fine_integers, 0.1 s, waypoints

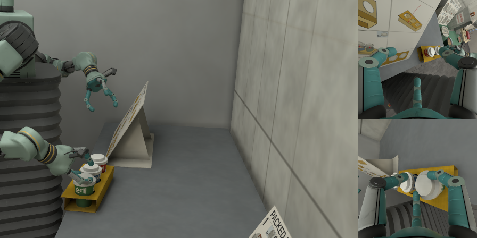R 213 -384 115, 76 30 -58, -54 -22 -81, 49, tips 0 -30 145, 30 14 146, -30 15 146. L 386 23 228, 13 -81 -57, -4 -58 81, 98, tips 0 57 147, 49 -28 147, -49 -28 147. Base. Camera -74 -1619 683, 42 86 -29, 90 -42 6
21285,-38448,11477,-18836,12687,-6582,4879,0,-3009,14542,3015,1436,14602,-3037,1462,14611,38593,2258,22822,21868,237,1635,9799,0,5737,14710,4947,-2847,14698,-4892,-2835,14699,0,0,0

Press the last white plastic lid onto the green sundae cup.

21311,-38418,11871,-18851,12698,-6582,3379,0,-3014,14556,2388,1380,14508,-2439,1359,14506,38517,2352,22850,21890,359,1639,9846,0,5710,14718,4974,-2873,14697,-4930,-2846,14697,-20,-5,-2
